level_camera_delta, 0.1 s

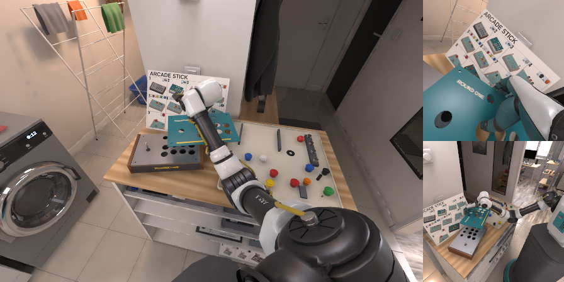R -54 454 615, -9 100 4, -17 -5 98, 74, tips 15 4 125, 21 93 126, 4 93 125, -12 93 122, -27 87 110. Base. Head -38 42. Camera 611, 1 69 73, 100 -1 0

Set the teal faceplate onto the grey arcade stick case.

R442506492500505500485t500518499i500490500m500496499r501497500l499503499 B500500500
